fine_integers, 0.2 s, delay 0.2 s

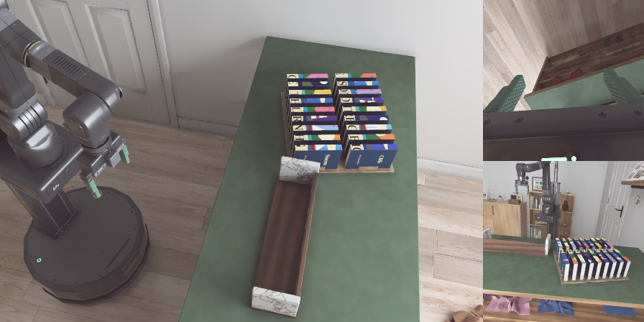R 501 -79 359, 0 0 -100, 0 100 0, 110. Base. Camera 1111 -488 1281, -29 53 -80, 88 48 0
50071,-7937,35871,-5,-31409,-27,11000,0,0,0

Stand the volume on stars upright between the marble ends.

50124,-7912,35855,-4,-31407,0,11000,5495,7002,431
